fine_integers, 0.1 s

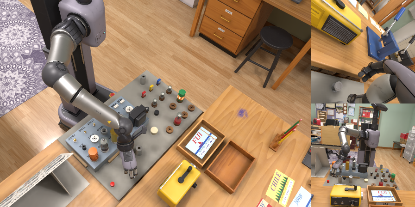R 558 -463 106, -1 0 -100, 68 -74 0, 38, tips 12 14 104, 20 64 105, 5 64 105, -8 34 55. Base. Camera 708 -778 1089, -17 54 -82, 89 44 11
55751,-46277,10562,-29264,-11399,153,3777,1224,1398,10449,1993,6442,10521,488,6429,10477,-825,3378,5534,0,0,0

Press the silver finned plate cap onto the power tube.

57263,-45838,5928,-29884,-9585,26,3756,1221,1409,10449,1998,6444,10518,491,6422,10479,-825,3377,5545,5,-2,4
